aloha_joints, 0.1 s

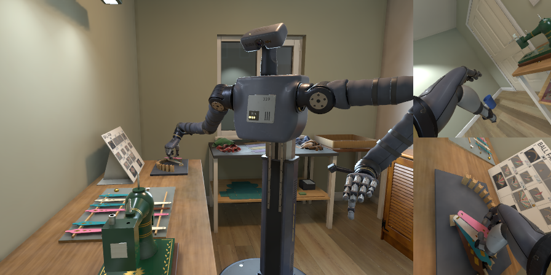R joints -48 37 99 42 77 -94 -104, -100 -725 51, -3 -3 -100, 100 2 -3, 9, tips 17 29 107, 18 63 108, 7 44 69, -10 41 62, -21 40 56. L joints -13 98 -66 132 -77 -77 145, 337 379 153, 72 0 -70, -70 0 -72, 96, tips 15 12 123, 21 -106 124, 4 -106 125, -13 -107 122, -28 -104 102. Torso joints 711. Base. Camera 1126 480 459, -79 -60 -16, -60 80 -1
[-0.235, 1.712, -1.146, 2.307, -1.343, -1.350, 2.522, 1.00, 0.015, 0.012, 0.123, 0.021, -0.106, 0.124, 0.004, -0.106, 0.125, -0.013, -0.107, 0.122, -0.028, -0.104, 0.102, -0.829, 0.642, 1.724, 0.732, 1.336, -1.639, -1.816, 0.09, 0.017, 0.029, 0.107, 0.018, 0.063, 0.108, 0.007, 0.044, 0.069, -0.010, 0.041, 0.062, -0.021, 0.040, 0.056, 0.711, 0.000, 0.000, 0.000]

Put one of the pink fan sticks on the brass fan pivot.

[-0.235, 1.712, -1.146, 2.307, -1.343, -1.350, 2.523, 1.00, 0.015, 0.012, 0.123, 0.021, -0.106, 0.124, 0.004, -0.106, 0.125, -0.013, -0.107, 0.122, -0.028, -0.104, 0.102, -0.826, 0.643, 1.721, 0.725, 1.334, -1.634, -1.823, 0.07, 0.017, 0.030, 0.106, 0.018, 0.060, 0.107, 0.007, 0.044, 0.069, -0.010, 0.041, 0.061, -0.021, 0.040, 0.055, 0.711, 0.000, 0.000, 0.000]
